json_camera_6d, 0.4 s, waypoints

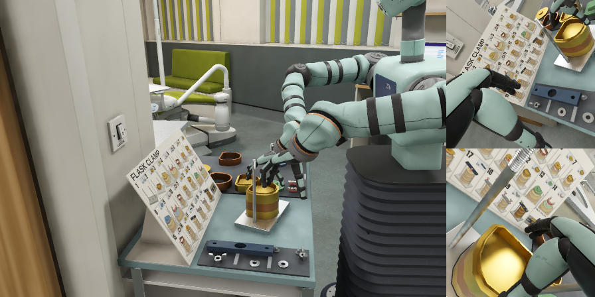R 135 108 1142, 2 94 34, -89 -14 44, 81, tips 12 -19 99, 18 99 99, 3 98 100. L 141 93 813, 4 93 35, 71 23 -67, 81, tips 13 10 103, 18 -89 104, 3 -90 105. Base. Camera 1396, -4 -94 -35
{"right": {"position": [0.135, 0.108, 1.142], "rotation": [-0.464, 0.307, -0.831, -0.885, -0.139, 0.444], "gripper": 0.081, "thumb": [0.012, -0.019, 0.099], "index": [0.018, 0.099, 0.099], "middle": [0.003, 0.098, 0.100]}, "left": {"position": [0.141, 0.093, 0.813], "rotation": [0.704, -0.276, 0.655, 0.710, 0.226, -0.667], "gripper": 0.081, "thumb": [0.013, 0.010, 0.103], "index": [0.018, -0.089, 0.104], "middle": [0.003, -0.090, 0.105]}, "base": [0.000, 0.000, 0.000]}

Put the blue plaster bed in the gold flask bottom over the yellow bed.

{"right": {"position": [0.132, 0.011, 1.138], "rotation": [-0.435, 0.316, -0.843, -0.900, -0.126, 0.417], "gripper": 0.070, "thumb": [0.013, 0.001, 0.104], "index": [0.018, 0.080, 0.105], "middle": [0.004, 0.079, 0.105]}, "left": {"position": [0.141, 0.092, 0.814], "rotation": [0.704, -0.274, 0.656, 0.709, 0.226, -0.667], "gripper": 0.081, "thumb": [0.013, 0.010, 0.103], "index": [0.018, -0.089, 0.104], "middle": [0.003, -0.090, 0.105]}, "base": [0.000, 0.000, 0.000]}
